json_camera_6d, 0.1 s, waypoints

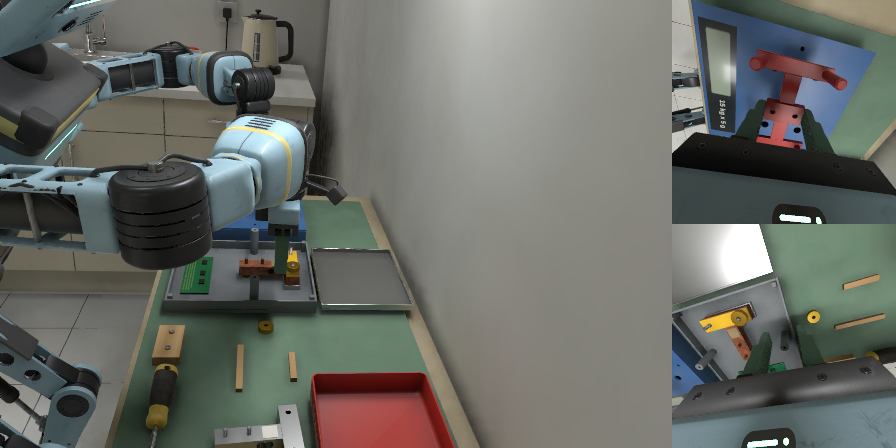R -93 59 950, -9 89 44, 7 45 -89, 36. L -192 -105 1271, -9 90 44, 99 2 15, 50. Base. Camera 1393, 9 -90 -43
{"right": {"position": [-0.093, 0.059, 0.950], "rotation": [0.993, 0.051, 0.109, 0.075, 0.448, -0.891], "gripper": 0.036}, "left": {"position": [-0.192, -0.105, 1.271], "rotation": [-0.123, -0.444, 0.888, 0.988, 0.025, 0.149], "gripper": 0.050}, "base": [0.000, 0.000, 0.000]}

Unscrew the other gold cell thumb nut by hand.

{"right": {"position": [-0.083, 0.043, 0.986], "rotation": [0.677, 0.383, -0.629, -0.730, 0.247, -0.637], "gripper": 0.036}, "left": {"position": [-0.192, -0.106, 1.271], "rotation": [-0.126, -0.435, 0.892, 0.988, 0.022, 0.150], "gripper": 0.040}, "base": [0.000, -0.001, 0.000]}
